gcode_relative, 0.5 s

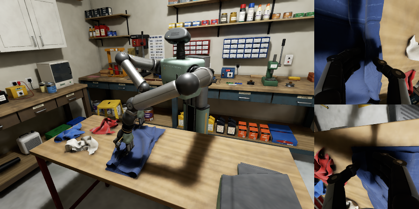R 415 -102 872, 18 -28 -94, -51 79 -34, 29, tips 0 -25 145, 23 23 146, 0 23 147, -23 23 146. L 618 135 875, 20 -28 -94, 56 -75 35, 29, tips 0 24 145, 23 -23 147, 0 -23 146, -23 -22 147. Base. Camera 850 921 1463, -49 -79 -37, -84 55 -5

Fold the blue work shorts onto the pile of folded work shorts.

T1 G91 G1 X7.4 Y-11.8 Z-0.3 A0.0 B0.0 C0.0 S25.9
T1 M100 (thumb) 0.0 3.1 0.1
T1 M100 (index) 0.0 -2.6 -0.2
T1 M100 (middle) 0.0 -2.2 0.0
T2 G91 G1 X7.9 Y-12.5 Z0.1 A0.0 B0.0 C0.0 S25.7
T2 M100 (thumb) 0.0 -3.5 -0.1
T2 M100 (index) 0.0 2.3 -0.1
T2 M100 (ring) 0.0 1.4 -0.1
